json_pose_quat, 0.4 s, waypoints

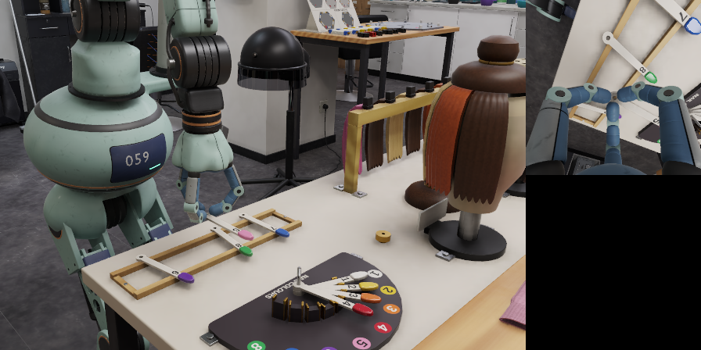R 407 -126 70, -1 0 -100, 100 -5 -1, 11, tips 0 -12 132, 13 7 133, -12 6 133. Base. Camera 995 -644 448, -62 70 -36, 75 67 1
{"arm": {"position": [0.407, -0.126, 0.070], "rotation": [0.006, -0.725, -0.689, 0.003], "gripper": 0.011, "thumb": [0.000, -0.012, 0.132], "index": [0.013, 0.007, 0.133], "middle": [-0.012, 0.006, 0.133]}, "base": [0.000, 0.000, 0.000]}

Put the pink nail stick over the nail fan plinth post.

{"arm": {"position": [0.573, -0.125, 0.079], "rotation": [0.020, -0.771, -0.636, 0.012], "gripper": 0.000, "thumb": [0.000, -0.011, 0.131], "index": [0.007, 0.006, 0.130], "middle": [-0.005, 0.005, 0.129]}}
